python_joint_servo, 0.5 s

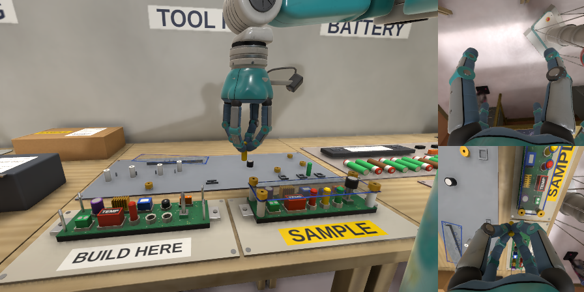R joints 77 90 -72 134 98 -81 -40, 330 -327 965, 0 -1 -100, -19 98 -1, 5, tips 0 -9 122, 9 0 121, 0 9 122, -9 0 122. L joints 87 103 -53 119 -59 107 -46, 311 398 1148, 0 0 -100, 0 -100 0, 126, tips 0 73 123, 73 0 123, 0 -73 123, -73 0 123. Torso joints 421. Base. Head -46 17. Camera 142 -67 1059, 67 -69 -29, -72 -70 0
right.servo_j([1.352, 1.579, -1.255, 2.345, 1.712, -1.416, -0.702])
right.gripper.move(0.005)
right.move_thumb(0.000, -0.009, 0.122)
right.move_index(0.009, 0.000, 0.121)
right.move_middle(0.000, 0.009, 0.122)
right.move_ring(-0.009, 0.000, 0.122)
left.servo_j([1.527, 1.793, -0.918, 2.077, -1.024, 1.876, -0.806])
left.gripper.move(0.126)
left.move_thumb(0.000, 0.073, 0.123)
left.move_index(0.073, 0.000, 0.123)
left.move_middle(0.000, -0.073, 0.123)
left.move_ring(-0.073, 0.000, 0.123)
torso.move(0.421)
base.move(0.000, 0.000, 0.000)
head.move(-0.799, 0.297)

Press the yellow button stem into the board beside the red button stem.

right.servo_j([1.482, 1.132, -1.285, 2.190, 1.680, -1.483, -0.338])
right.gripper.move(0.000)
right.move_thumb(0.000, 0.004, 0.114)
right.move_index(-0.009, 0.000, 0.110)
right.move_middle(0.000, -0.010, 0.110)
right.move_ring(0.010, 0.000, 0.109)
left.servo_j([1.531, 1.792, -0.915, 2.072, -1.021, 1.882, -0.806])
torso.move(0.419)
